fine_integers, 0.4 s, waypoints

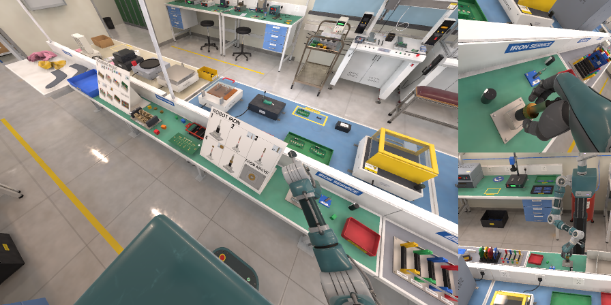R 524 -85 93, 0 1 -100, 53 -85 -1, 31, tips 15 24 124, 23 70 125, 6 70 125, -10 40 66, -21 39 60. Base. Camera 115 39 756, 49 33 -80, 56 -83 0
52413,-8477,9275,-30134,-8563,-82,3130,1523,2368,12441,2325,7014,12516,583,6983,12527,-1010,4017,6589,-2144,3890,5966,0,0,0

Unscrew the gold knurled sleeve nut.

52394,-8473,9274,-30123,-8573,-73,2113,1530,3017,12367,2332,6317,12479,632,6371,12458,-1012,4015,6593,-2074,3901,5965,9,-9,0
